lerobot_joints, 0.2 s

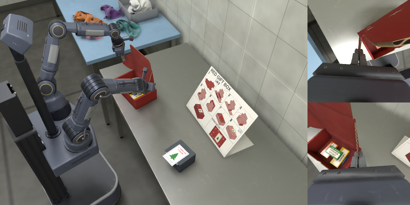R joints -3 19 -2 110 32 14 -72, 555 -148 945, 62 39 -67, 58 -81 7, 2. L joints -17 32 -4 77 -19 66 -18, 560 146 963, 17 -4 -98, -59 -80 -7, 2. Torso joints 424. Base. Camera -131 -1206 2127, 38 57 -72, 81 -58 -3
{"right_j1.pos": -2.8, "right_j2.pos": 18.9, "right_j3.pos": -1.7, "right_j4.pos": 109.5, "right_j5.pos": 32.3, "right_j6.pos": 14.4, "right_j7.pos": -72.0, "right_grip.pos": 2, "left_j1.pos": -16.5, "left_j2.pos": 32.2, "left_j3.pos": -3.9, "left_j4.pos": 77.5, "left_j5.pos": -18.9, "left_j6.pos": 65.6, "left_j7.pos": -18.0, "left_grip.pos": 2, "t1.pos": 423.8, "forward.pos": 0.0, "left.pos": 0.0, "turn_left.pos": 0.0}

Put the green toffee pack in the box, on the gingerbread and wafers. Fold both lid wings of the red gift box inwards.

{"right_j1.pos": -8.9, "right_j2.pos": 18.0, "right_j3.pos": -4.0, "right_j4.pos": 115.3, "right_j5.pos": 34.4, "right_j6.pos": 2.6, "right_j7.pos": -65.2, "right_grip.pos": 0, "left_j1.pos": -19.8, "left_j2.pos": 30.3, "left_j3.pos": -6.4, "left_j4.pos": 82.2, "left_j5.pos": -19.8, "left_j6.pos": 61.1, "left_j7.pos": -6.7, "left_grip.pos": 0, "t1.pos": 423.7, "forward.pos": -0.2, "left.pos": 0.1, "turn_left.pos": 0.0}
